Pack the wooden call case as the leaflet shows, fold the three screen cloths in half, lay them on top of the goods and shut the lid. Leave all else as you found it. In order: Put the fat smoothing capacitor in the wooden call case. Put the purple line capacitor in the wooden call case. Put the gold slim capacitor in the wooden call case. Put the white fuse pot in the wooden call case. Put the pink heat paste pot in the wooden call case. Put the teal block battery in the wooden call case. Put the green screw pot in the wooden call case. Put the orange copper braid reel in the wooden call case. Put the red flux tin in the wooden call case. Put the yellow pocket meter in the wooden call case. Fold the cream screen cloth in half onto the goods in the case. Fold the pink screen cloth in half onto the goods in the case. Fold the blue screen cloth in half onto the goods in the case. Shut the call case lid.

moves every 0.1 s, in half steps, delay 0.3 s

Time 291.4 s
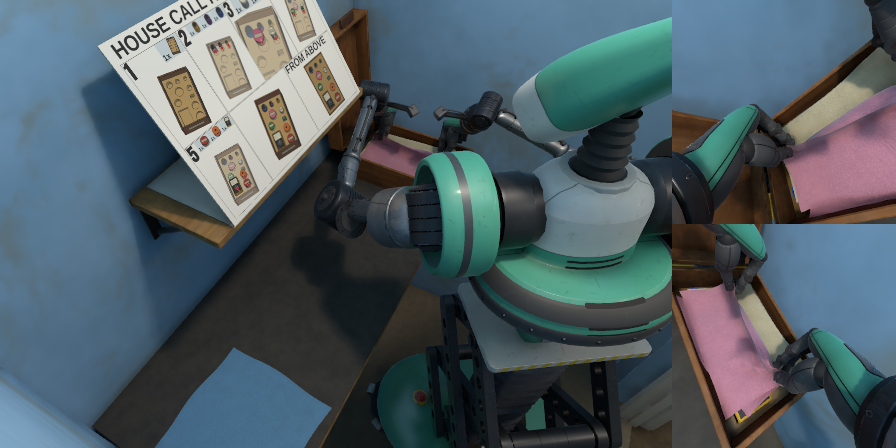C549 R568702487486599490490508599000t516537625i525552626m507551625r490543556l478542551e652677431 L528704510488599501456496410000t513462626i524451625m506448626r490457556l478458551e499673411

R505504507 L504502509492502503500
R503500504 L503500506495502502500
R501500503500502500500 L502500505497502501500
hold
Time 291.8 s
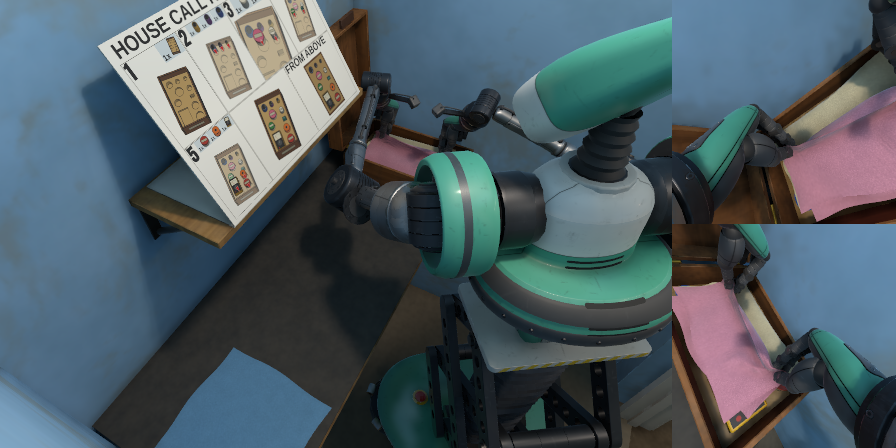C549 R569703490488599489492510599000t515537625i525551626m507551625r490543556l478542551e651676432 L529705514487599491454486412000t513462625i524451625m506448626r490457556l478458551e504669418

hold
hold
R502500501 L500500500
L501502503
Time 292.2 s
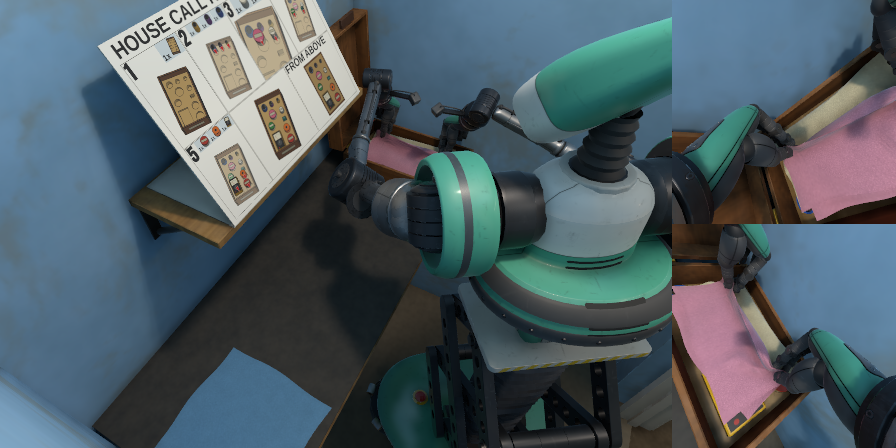C549 R570704491488599489493510599000t515537625i525551626m507551625r490543556l478542551e651676432 L530705515486598488454483413000t513462625i524451625m506448626r490457556l478458551e506667420

R503502504 L503504504500498500500
R503504504503500499500 L503506504503498499500
R503504504 L503506504
R502502501 L503504504
hold
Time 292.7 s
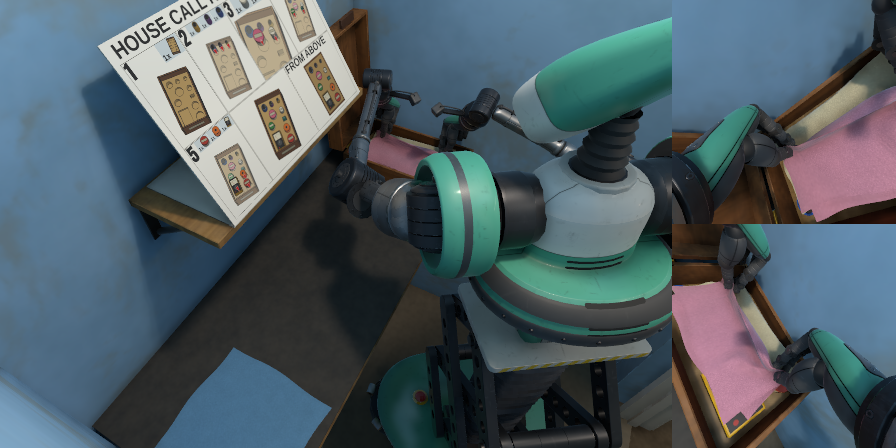C549 R570704492488599489493510599000t515537625i525551626m507551625r490543556l478542551e651676432 L530706516486598488454483413000t513462625i524451625m506448626r490457556l478458551e506667421

hold
hold
Rt501519493i497492496m499493496r500500501l500500501 Lt504480493i498508497m499508496r500500501
Rt500509496i498500498m499501498r500499504l500500503 Lt503491496i500497500m500500497r500501502l500501501
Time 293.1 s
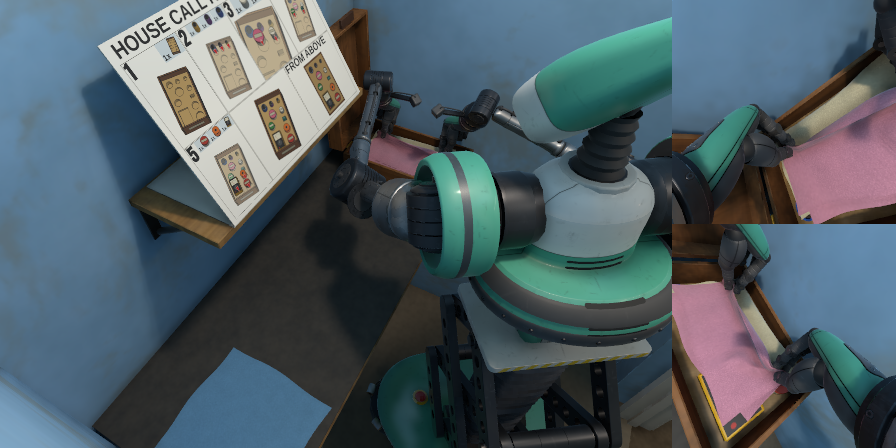C549 R570705492489599490493509599000t515537625i525551626m507551625r490543556l478542551e651676432 L530707516486598489454484412000t513462625i524451625m506448626r490457556l478458551e507667421

Rt500498499i500509500m500509500r500498508l501498507 Lt502503499i500489501m500492499r500501505l501501504
Rt500493500i500511500m500511500r500499505l500498504 Lt502508499i501486501m501489500r500502505l501502505
Rt500491501i500510500m500510501l500499502 Lt502510500i500485500m500489501r500501504l500501504
R500500500t500494500i499505500m500505500r500500502l500500502 Lt501507500i500493499m500495500
Rt500498500m500501500 Lt500502500r500500502l500500502
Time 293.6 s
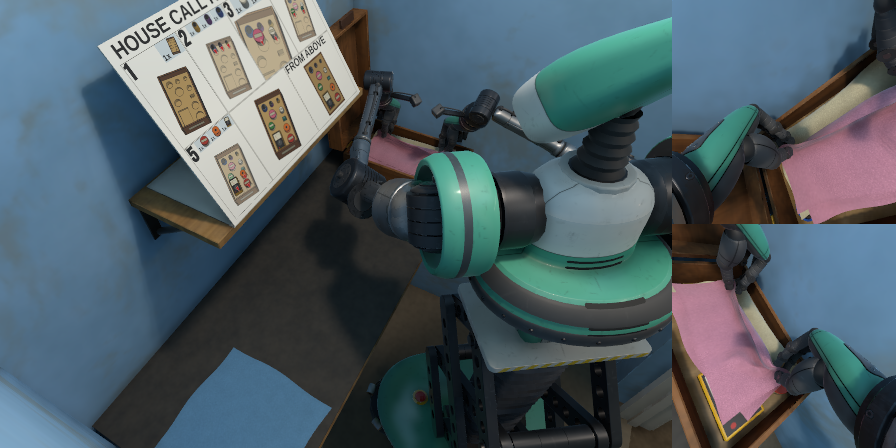C549 R570705492489599490493509599005t515537624i524557625m506557625r490541561l478540555e651676432 L530707516486598489454484412002t514462624i524446626m506443625r490458559l478459554e506667421

Li500502499m500501500r500500502
Ri500499500r500500502l500500501 Li500501500r500500502
Lr500500502l500500501
R501498498502502501500r500499501 L500498500
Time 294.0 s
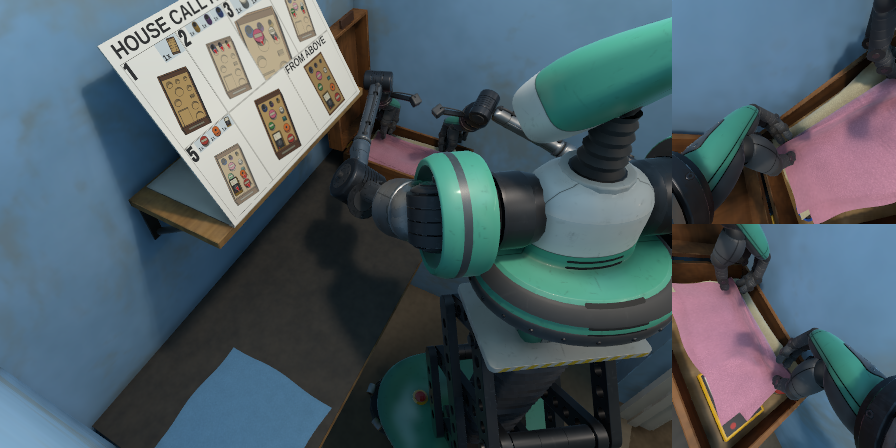C549 R570705492489599490493509599019t515530624i523564625m506564625r490541564l478540558e651676432 L530707516486598489454484412019t515470624i524436625m506436625r490459563l478460557e506667421

R501494498r500499501l501499501 L498494499503500499500r500501501
R501490498 L498490499r500501501
R501486498502500501500 L498486499505500498500l501501501
R501484498 L498482499507500499500
R502480496502500501500 L497480496510500498500
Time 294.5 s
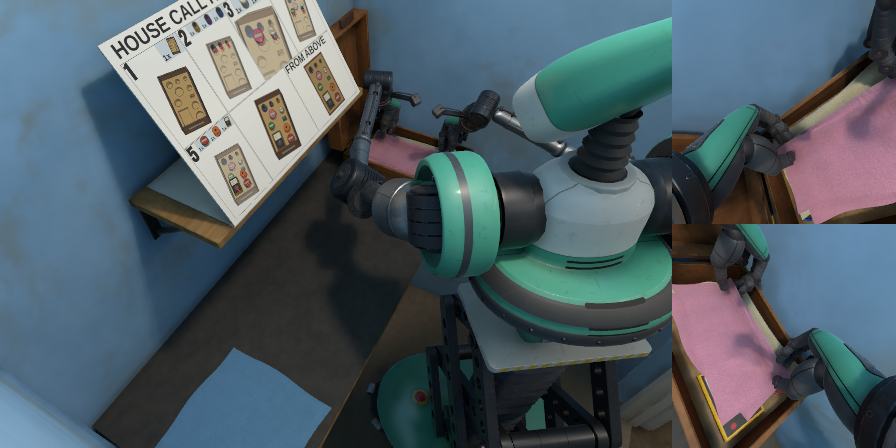C549 R570704492488599491494508599018t515530625i523563625m506563625r490540566l478540559e651676432 L530706517487599490454485412018t515470624i524437625m506437625r490459565l478460559e506668420

R502478496504500502500 L497478496508500497500
R501480498 L496480498507500499500
R501484498502500501500 L498484499507500499500
R501488498 L498488499
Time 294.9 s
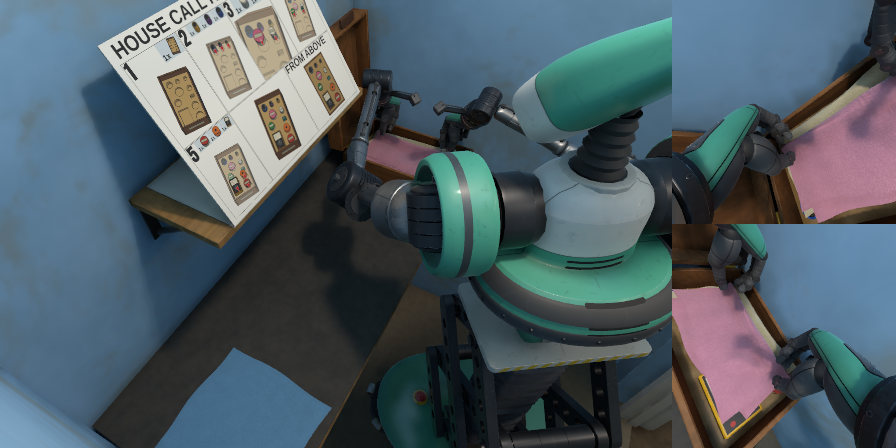C549 R571701492488599492494507600018t515530625i523563625m506563625r490540566l479539559e652676432 L530703516487599495454490412018t515470624i524437625m506437625r490460566l479461560e504668419

R501492498 L498492499503500499500
L500494500
hold
hold
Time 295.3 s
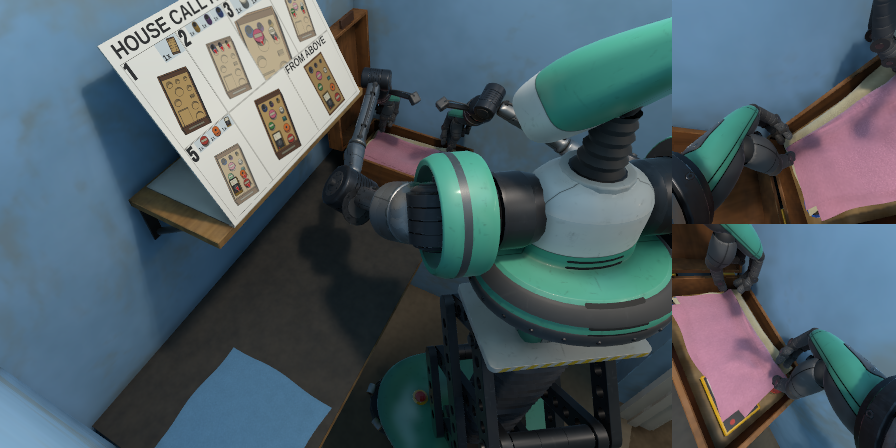C549 R571698491487599494494506600018t515530625i523563625m506563625r490540566l479539559e652675433 L529700516488599500454494411018t515470624i524437625m506437625r490460566l479461560e502669417

R500498496502498501500 L495500488504498500500
R498496490 L491502475509498500500
R498494487502496501500 L484506458513498500500
R498494487503496499500 L480506449516496499500
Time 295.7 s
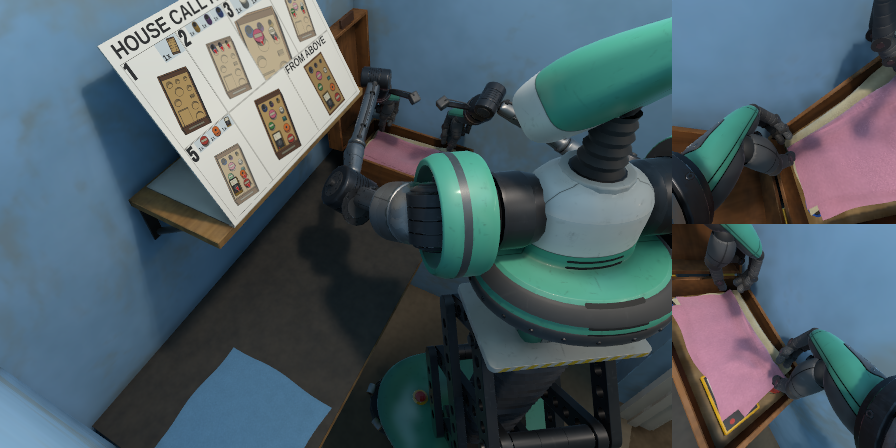C549 R571697491487599494494506600018t515530625i523563625m506563625r490540566l479539559e652675433 L529699516488599501454495411018t515470624i524437625m506437625r490460566l479461560e502669417

R499494488504496500500 L475504444519496499500
R499494488 L474502441522498498500
R499494488502498501500 L474502441522498498500
R499494488502496501500 L473500440521498500500
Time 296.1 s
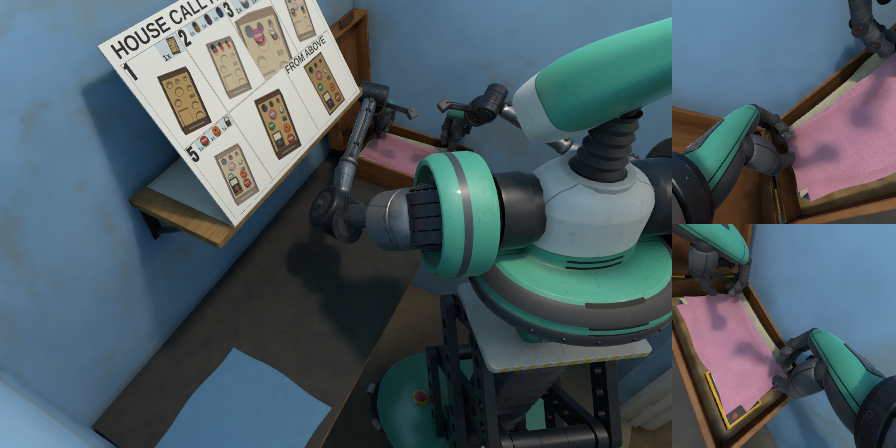C549 R570696489487599495491504600018t515530625i523563625m506563625r490540566l479539559e653676432 L526700508488599511456505410018t515470624i524437625m506437625r490460566l479461560e495674407

R499496488503496499500 L472498442516500499500
R498496490 L471494444510500498500
R497494489502498501500 L471492444504500497500
R498494490502496501500 L470492446501502498500
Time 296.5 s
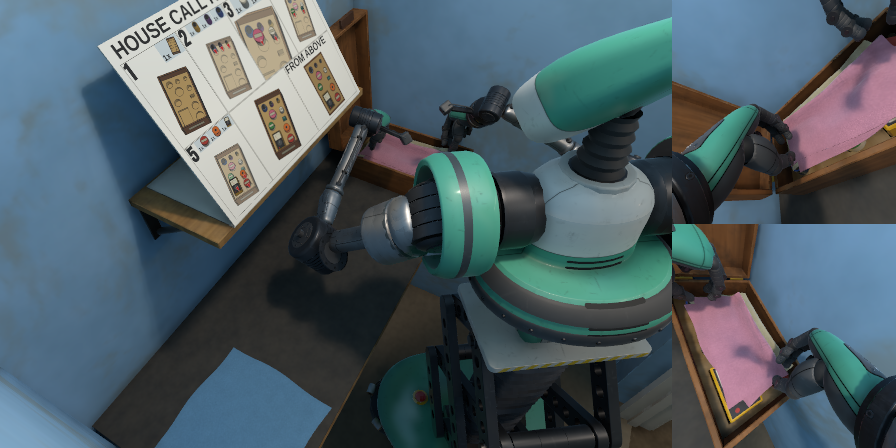C549 R570695487486599497489502599018t515530625i523563625m506563625r490540566l479539559e654676432 L521700496489596526457519412018t515470624i524437625m506437625r490460566l479461560e486678389

R499496493 L472492451
L478494461
L485496472498500499500
L491496484
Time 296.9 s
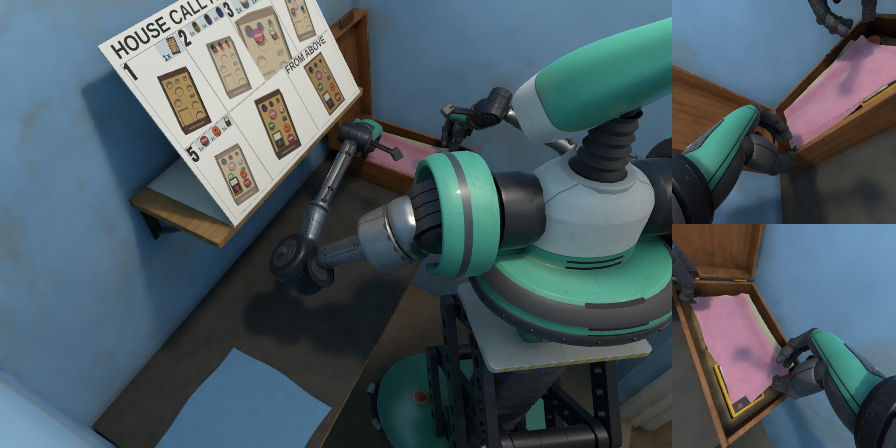C549 R570694485486599498487500599018t515530625i523563625m506563625r490540566l479539559e655676431 L516699486490595530457523413018t515470624i524437625m506437625r490460566l479461560e478674374

L495498493
hold
hold
hold
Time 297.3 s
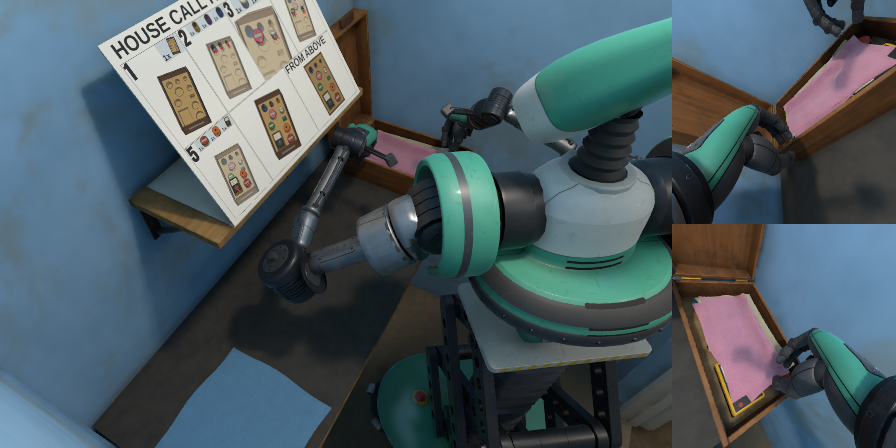C549 R570694485486599498487500599018t515530625i523563625m506563625r490540566l479539559e655676431 L512698479491595529457523413018t515470624i524437625m506437625r490460566l479461560e474670368

B499500503
B498499511
B496499523
B495498537
B493497548
B491496558
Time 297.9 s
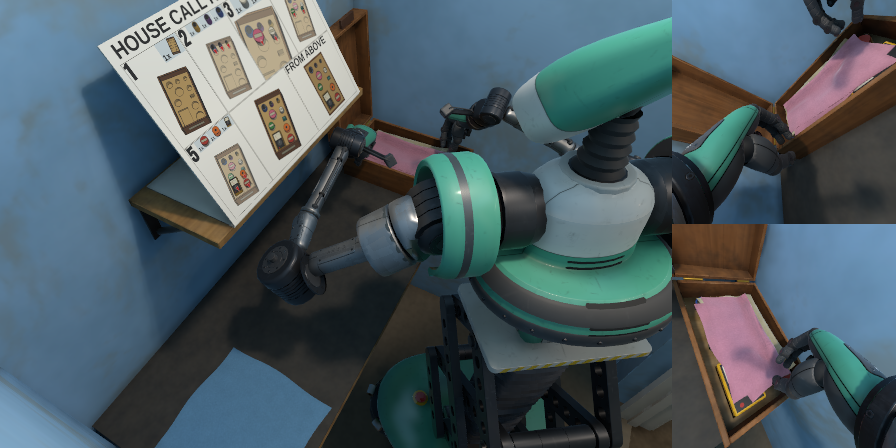C549 R569694484486599498486500599018t515530625i523563625m506563625r490540566l479539559e654676432 L511698478490595529458522412018t515470624i524437625m506437625r490460566l479461560e474669366

B489496566
B489495574
B488494578
B488494580
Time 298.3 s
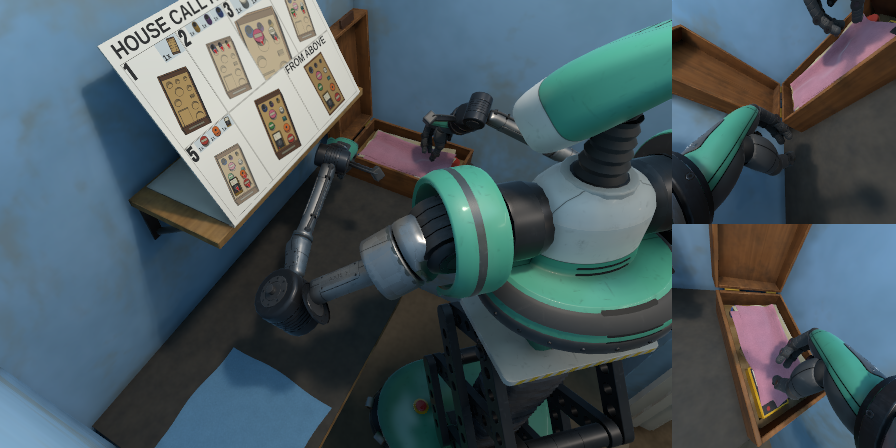C549 R554694478487599496473500596018t515530625i523563625m506563625r490540566l479539559e646676436 L497698464487595527469522407018t515470624i524437625m506437625r490460566l479461560e475669348

B488495579
B488495578
R500500500 B489495573
B490495567
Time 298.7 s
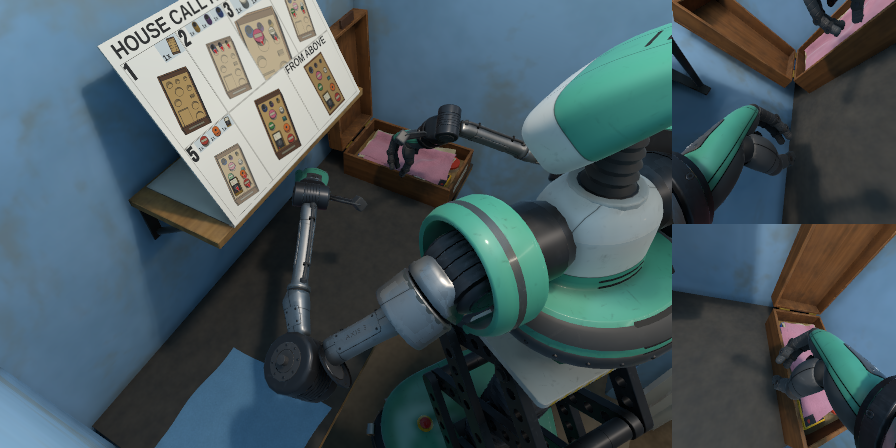C549 R534694464488599493455500589018t515530625i523563625m506563625r490540566l479539559e630676442 L481698440482595524488522403018t515470624i524437625m506437625r490460566l479461560e483669318

B491496558
B492497549
B494498537
B496499525
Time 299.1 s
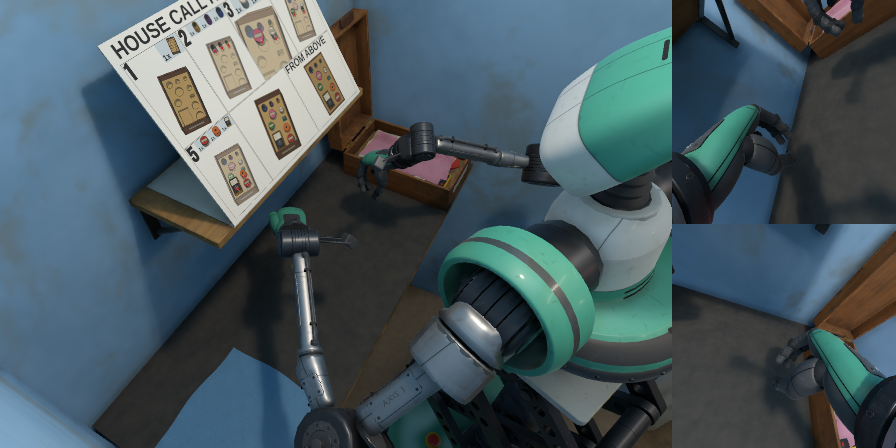C549 R515694444490599491437500577018t515530625i523563625m506563625r490540566l479539559e614676444 L468698409477595520509523403018t515470624i524437625m506437625r490460566l479461560e497669291

B498500512
hold
hold
hold
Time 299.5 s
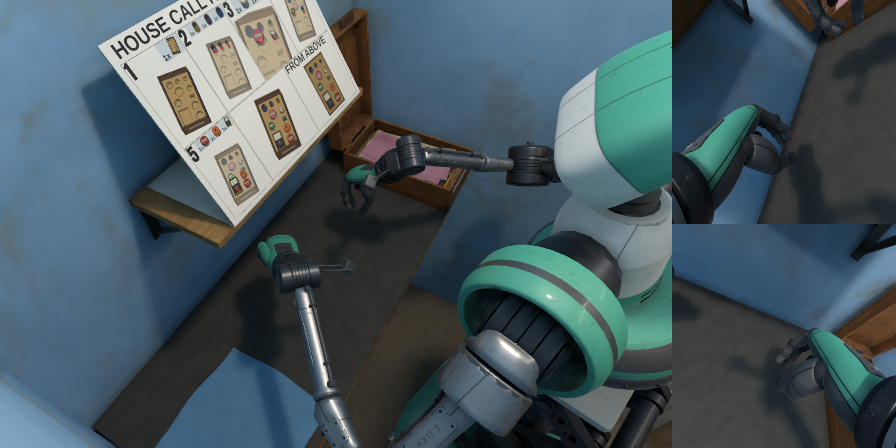C549 R506694430491599490427500568018t515530625i523563625m506563625r490540566l479539559e605676443 L464698388474595517522523405018t515470624i524437625m506437625r490460566l479461560e506669278

hold
hold
hold
hold
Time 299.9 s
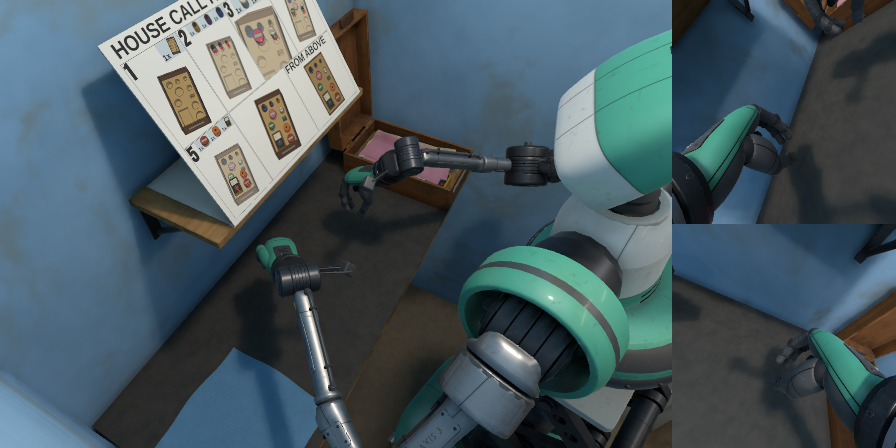C549 R505694429491599489426500567018t515530625i523563625m506563625r490540566l479539559e605676443 L464698388474595516523522405018t515470624i524437625m506437625r490460566l479461560e507669278

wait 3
L501504491499496498500t500504500i500496500m500496500
L499508481500492496500t500509500i500491500m500490500
L498514468500486494500t500514500i500486500m500486500
L497516460499482492500t500517500i500483500m500483500
L496520452499480492500t500518500i500482500m500483500
L495522450498478490500t500515500i500485500m500486500
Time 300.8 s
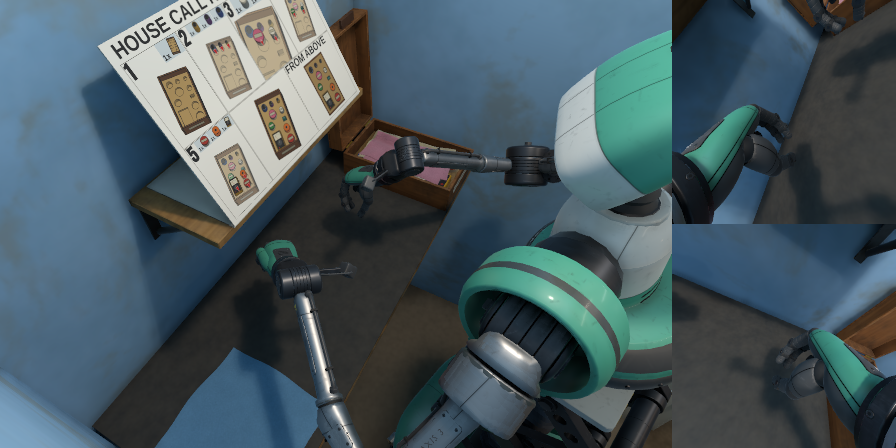C549 R505694429491599489426500567018t515530625i523563625m506563625r490540566l479539559e605676443 L464698387475596516525522406022t515472624i524435625m506435625r490460566l479461560e508669276

L497524450498478490500m500491500
L497524450500478489500
L496524448500478489500t500502500
L496522448498478490500
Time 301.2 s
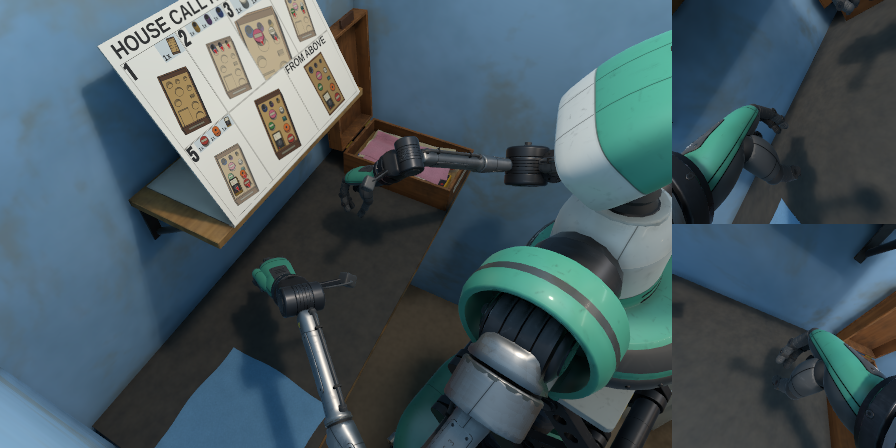C549 R505694429491599489426500567018t515530625i523563625m506563625r490540566l479539559e605676443 L464703377480597512540520410068t515494625i524411626m506412626r490460566l479461560e513669270

L496522448498478490500
L496522448497476488500
L496524448497476488500
L496524448498478490500
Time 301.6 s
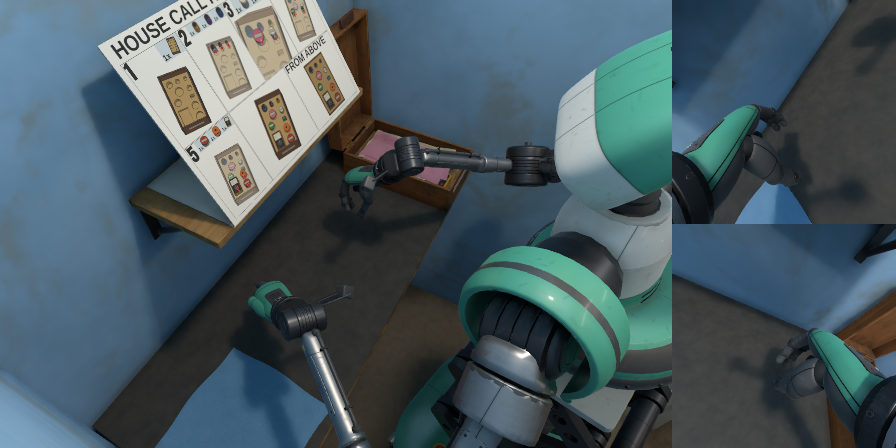C549 R505694429491599489426500567018t515530625i523563625m506563625r490540566l479539559e605676443 L463708366486599509555516418076t515499625i524408626m506408626r490460566l479461560e520670265

L495524446498478490500
L495522446500478489500
L495522446500478489500
L496522448498478490500
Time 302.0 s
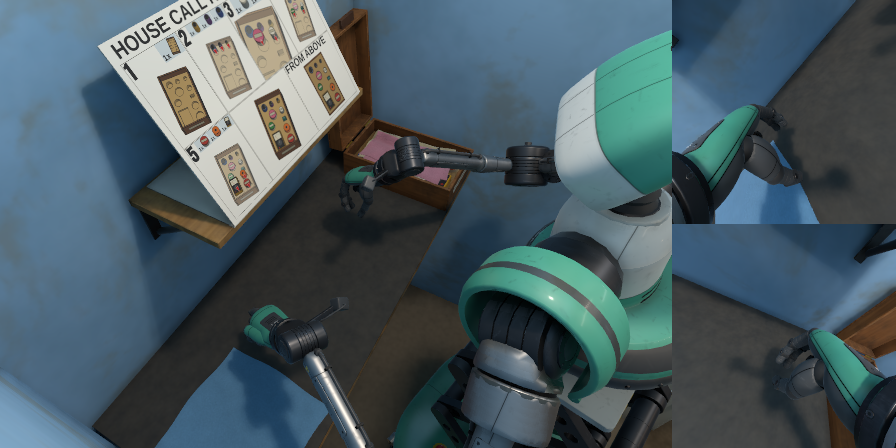C549 R505694429491599489426500567018t515530625i523563625m506563625r490540566l479539559e605676443 L462713355492599507569510428076t515499625i524408626m506408626r490460566l479461560e528672262

L496520454498480490500
L498516462499486492500
L498510475498490496500
L500506485499494498500
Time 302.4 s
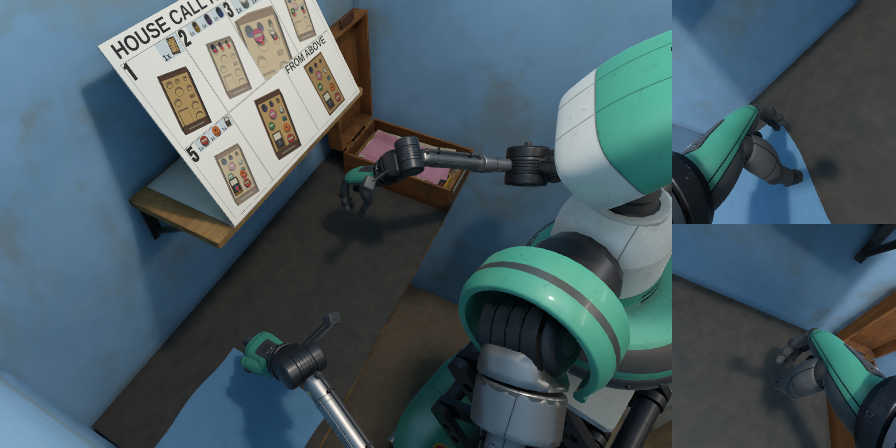C549 R505694429491599489426500567018t515530625i523563625m506563625r490540566l479539559e605676443 L462718343499600506580504440076t515499625i524408626m506408626r490460566l479461560e535674260

L500502494499496498500
hold
hold
hold
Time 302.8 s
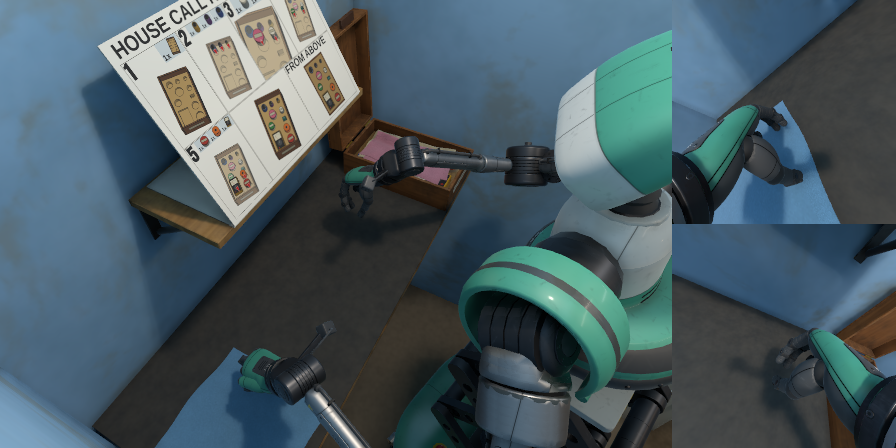C549 R505694429491599489426500567018t515530625i523563625m506563625r490540566l479539559e605676443 L462720338502600506585501447076t515499625i524408626m506408626r490460566l479461560e539674259

L502504499
L502510499
L500514500
L501514502
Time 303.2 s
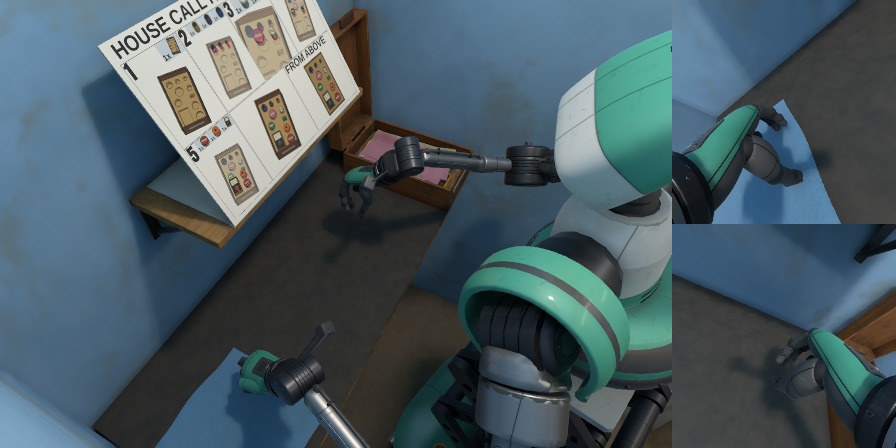C549 R505694429491599490426500567018t515530625i523563625m506563625r490540566l479539559e605676443 L461720337503600505585500448076t515499625i524408626m506408626r490460566l479461560e538674259

L501512502
L501508502
L500506500
hold
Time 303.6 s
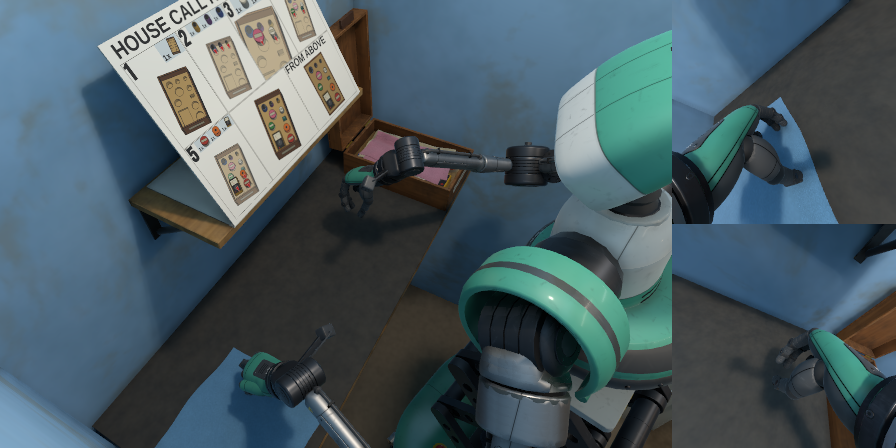C549 R505694429491599490426500567018t515530625i523563625m506563625r490540566l479539559e605676443 L462723337503600505585500448076t515499625i524408626m506408626r490460566l479461560e539675260

L500502500
L500502500
hold
L502502499
L502502499500500500500
hold
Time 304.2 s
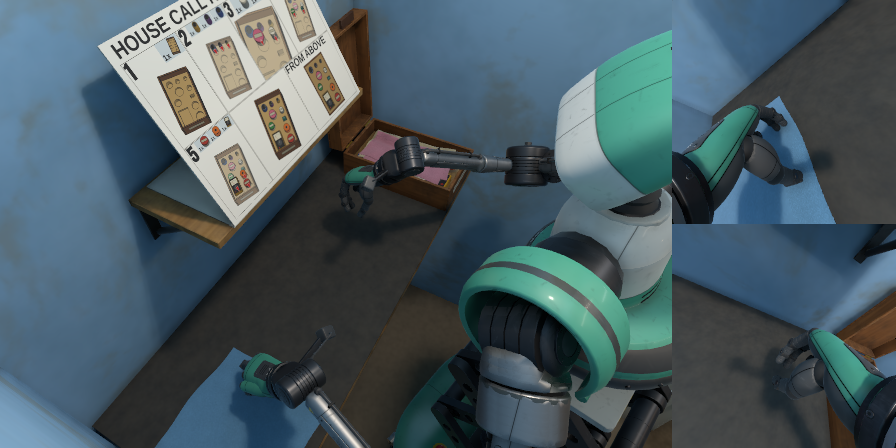C549 R505694429491599490426500567018t515530625i523563625m506563625r490540566l479539559e605676443 L461724338503600505585501448076t515499625i524408626m506408625r490460566l479461560e539675260

hold
L502502504
L506502509
L510504515
L513502523m501500500
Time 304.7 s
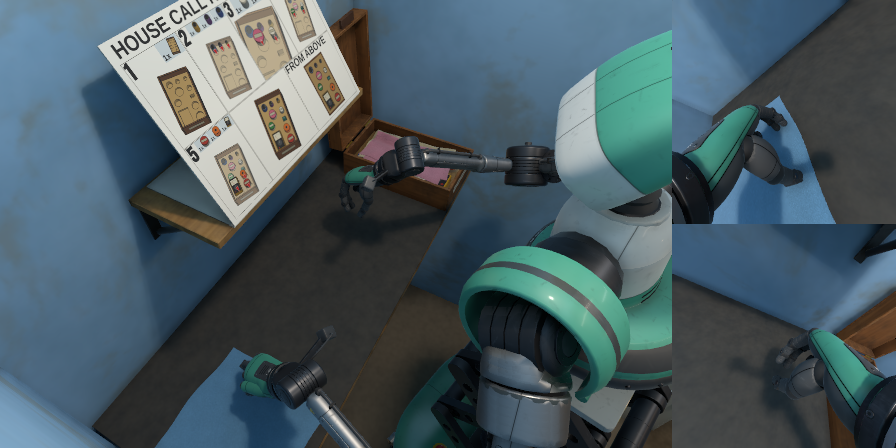C549 R505694429491599489426500567018t515530625i523563625m506563625r490540566l479539559e605676443 L462724338502600506585501448076t515499625i524408626m506407625r490460566l479461560e539675260

L516502530t502499500
L521502535
L523502540
L528500547t503500500m502500500
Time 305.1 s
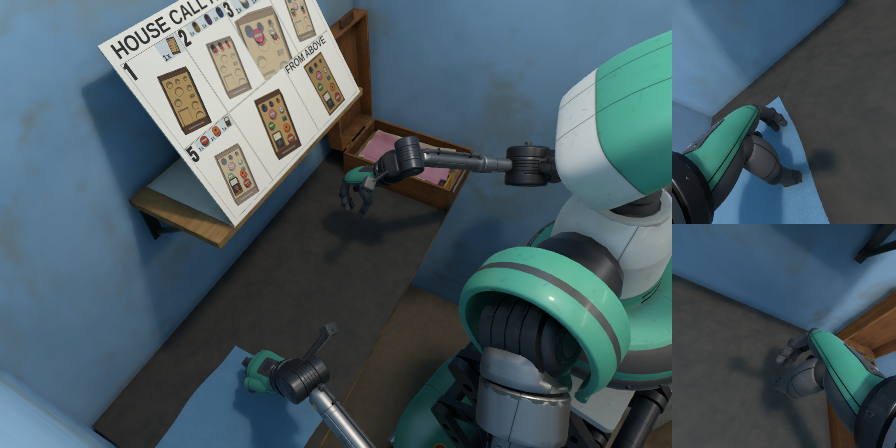C549 R505694429491599490426500567018t515530625i523563625m506563625r490540566l479539559e605676443 L463724340502600505585501448077t513499624i524408626m505407625r490460566l479461560e539676261

L530500553t503500500
L533500556
L535500559
L536498561
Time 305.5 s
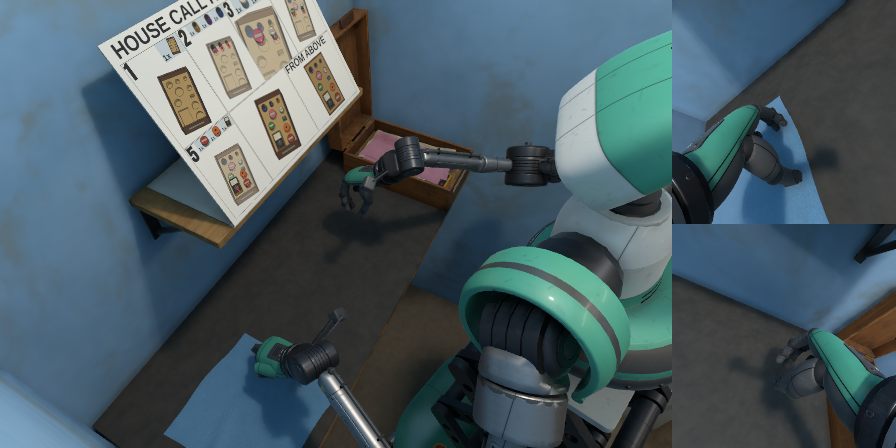C549 R505694429491599490426500568018t515530625i523563625m506563625r490540566l479539559e605676443 L467724348502600505585501448076t514499624i524408626m506408625r490460566l479461560e538679264

L533498560m500500501
L532500558t499500500
L534500557
L535502559
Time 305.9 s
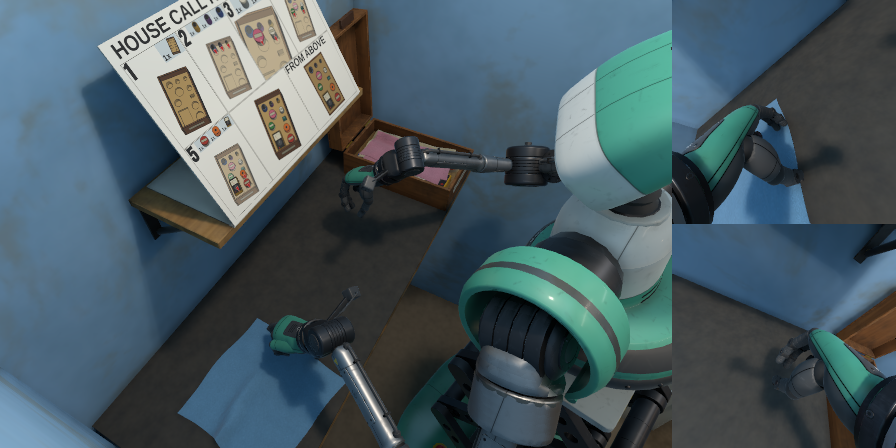C549 R505694429491599490426500568018t515530625i523563625m506563625r490540566l479539559e605676443 L474724359502600505585501448076t516499624i524408626m507408625r490460566l479461560e536684270

L535500559t499500500
L535500559
L534500557
L531500554
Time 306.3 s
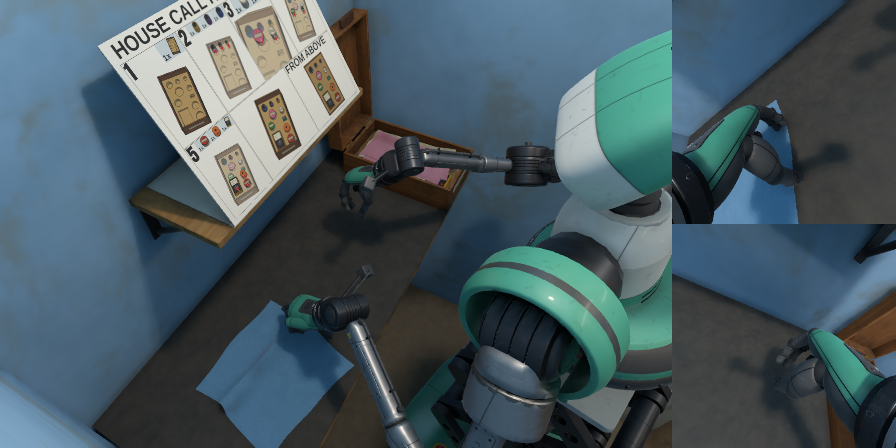C549 R505694429491599490426500567018t515530625i523563625m506563625r490540566l479539559e605676443 L481724372502600505585501448076t516499624i524408626m506408626r490460566l479461560e534689278

L528500549
L524500544m500499500
L521500537
L519502531
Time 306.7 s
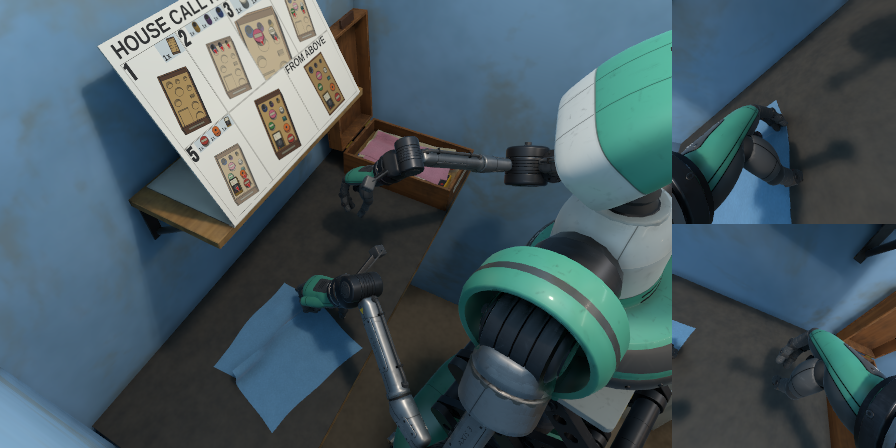C549 R505694429491599490426500568018t515530625i523563625m506563625r490540566l479539559e605676443 L487724382502600505585501448076t515499624i524408626m506408626r490460566l479461560e534695288

L514502524
L513502521m501500500
L509502516
L507502512
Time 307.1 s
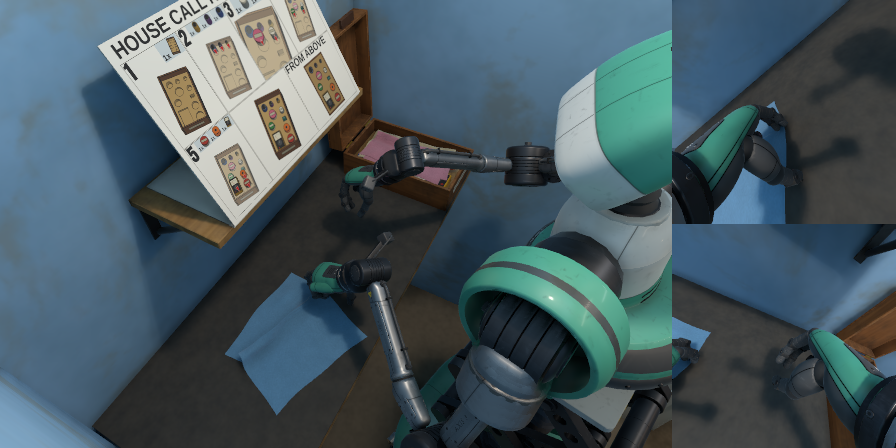C549 R505694429491599490426500567018t515530625i523563625m506563625r490540566l479539559e605676443 L492724391502600505585501448076t515499624i524408626m506407625r490460566l479461560e534697296

L505502507
Lm502500500
hold
hold
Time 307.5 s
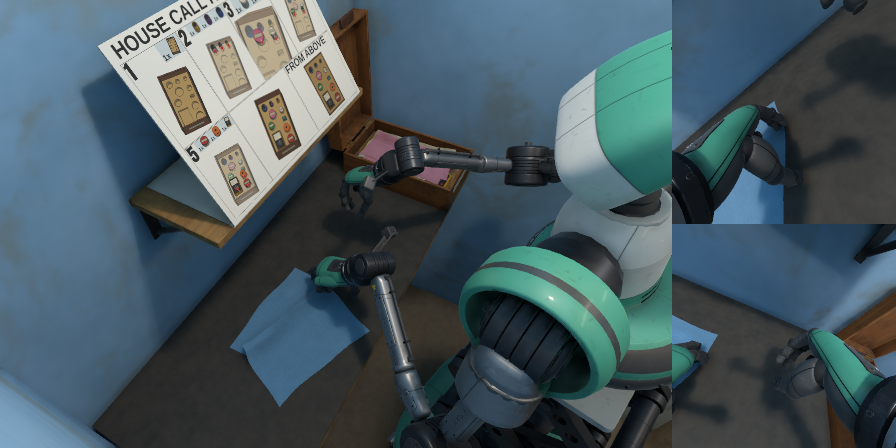C549 R505694429491599490426500567018t515530625i523563625m506563625r490540566l479539559e605676443 L494724395502600505585501448076t515499624i524408626m506407625r490460566l479461560e535698299

Rt500495500i500506500m500506500 L499488498t500494500i500505500m500506500
Rt500494500 L496478491499502498500t500488500i500510500m500511500
L487472473499504498500t500488500i500511500m499512500
R501500497 L477476453498508496500t500489500i500511500m500512500
R501504487 L473480440498510496500t500490500i500512500m500512500
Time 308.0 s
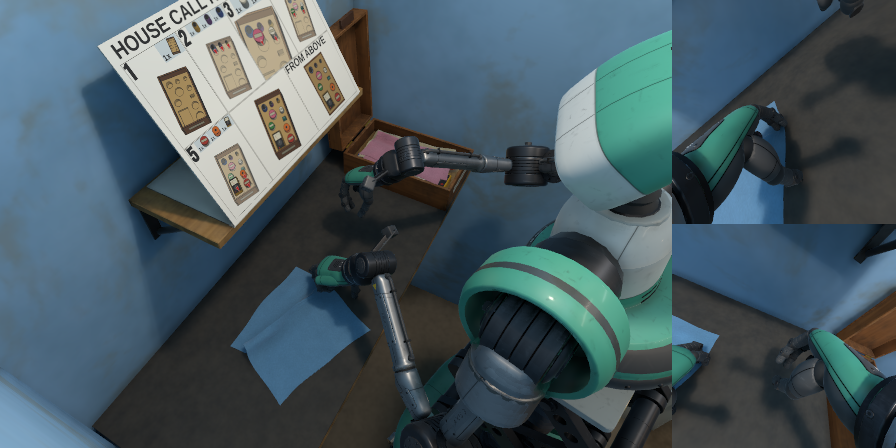C549 R505694429491599490426500567019t515530625i523563625m506564625r490540566l479539559e605676443 L494724395502600506585501448076t515499624i524408626m507407625r490460566l479461560e535698299

R500508474499502498500 L471484434497510497500t500491500i500511500m500510500
R502514458498502496500 L472490431497510497500t500493500i500506500m500505500
R502518447498502496500 L471494430496510495500t500497500i500503500m500503500
R504522440498504496500 L473496429496510495500t500501500i500502500m500501500
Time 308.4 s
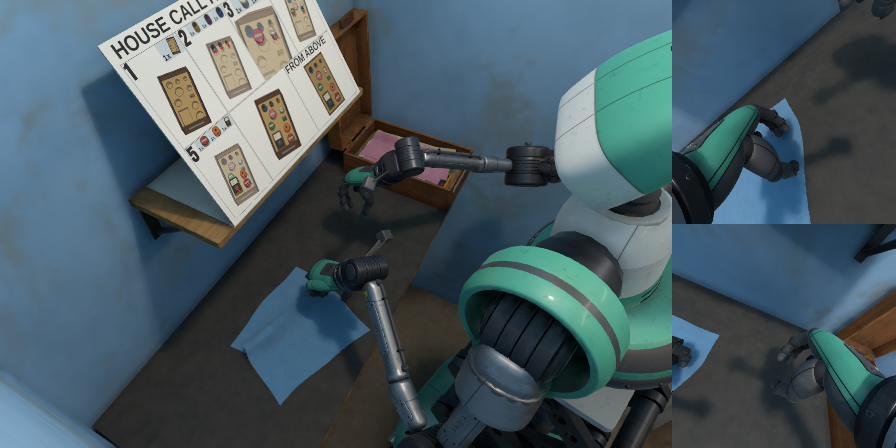C549 R505695428491599489426500568030t515524624i523569625m506569625r490540566l479539559e605677443 L491719387504600505583499444044t515483624i524423626m507424625r490460566l479461560e532695292

R503522438500504496500 L473498429497510497500t500496499i499504499m500503499r500500499l500500499
R503522438500502496500 L474498431498510496500t500498500i500501500m500501500r500500501l501500500
R503522438498502496500 L474498431498508494500i500499500r500500501l500500501
R503522438498504494500 L473498429496508495500l500500501
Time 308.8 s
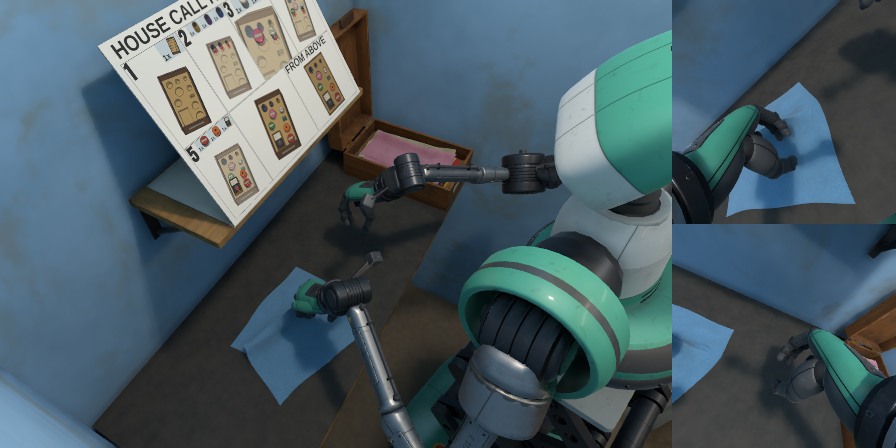C549 R506698418493599489428503569030t515524624i523569625m506569625r490540566l479539559e602679439 L485717372508600502578495438032t515477624i524430626m507430625r490460566l479461560e532689280

R504522440498504494500 L473498429497510497500m500499500
R501520439498502496500 L474498431497510497500r500500499
R501522439498502496500e482506471 L474500431497510497500
R501524439498502496500e479504470 L474504431497510497500
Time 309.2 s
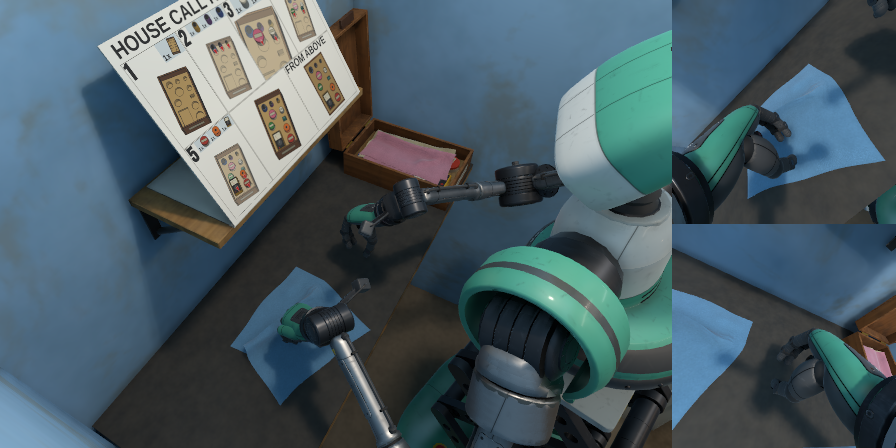C549 R507703405496599488429506571030t515524624i523569625m506569625r490540566l479539559e598682432 L480717357511599499574492433029t515475624i524431626m507431625r490460567l479461560e535683269

R499522440498504496500 L473510433496508495500
R499522440498504496500e478502468 L477514443496508495500
R497522441498502496500e473488481 L481514454
R497522441498502496500e467478492 L487510469499504498500
